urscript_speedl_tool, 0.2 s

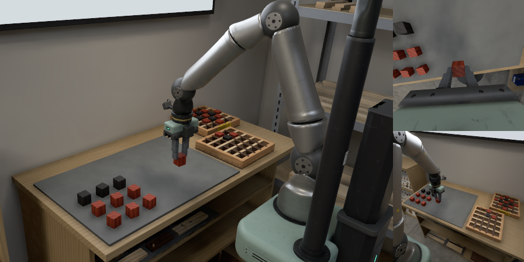R -17 596 1156, 0 100 0, 73 1 68, 30. Camera 1530, 3 40 91, 100 -6 0

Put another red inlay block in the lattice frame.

speedl(in_tool([0.083, 0.224, -0.035, -0.03, -0.01, -0.08]), a=5)
rq_move(255)
